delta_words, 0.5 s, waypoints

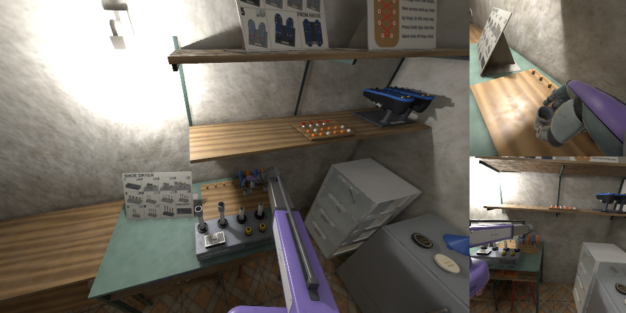R 74 802 697, -33 91 -25, -63 -1 78, 33, tips 16 24 122, 24 77 123, 6 65 124, -8 28 65, -17 31 57. Base. Camera 922, 0 60 80, 100 0 0

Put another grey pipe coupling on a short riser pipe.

R left 26 up 118 near 150 tipaway 1 ccw 14 tipleft 1 close 15t499509498m500489496r500500499l501500501 B500500500
